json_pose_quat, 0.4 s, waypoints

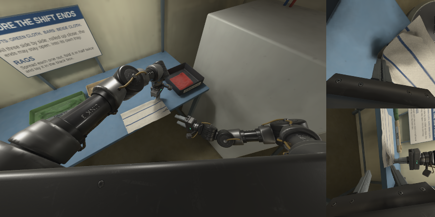R 442 -119 19, 60 71 -37, 23 28 93, 55. L 622 8 25, 0 0 -100, -88 47 0, 2. Base. Head -3 57. Camera 119 -4 670, 54 -3 -84, -5 -100 0
{"right": {"position": [0.442, -0.119, 0.019], "rotation": [0.195, 0.284, 0.776, 0.528], "gripper": 0.055}, "left": {"position": [0.622, 0.008, 0.025], "rotation": [0.002, 0.513, -0.859, 0.002], "gripper": 0.002}, "base": [0.000, 0.000, 0.000], "head": [-0.051, 1.001]}

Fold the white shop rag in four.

{"right": {"position": [0.443, -0.119, 0.019]}, "left": {"position": [0.635, 0.014, 0.027], "rotation": [-0.001, 0.494, -0.870, 0.003], "gripper": 0.001}}
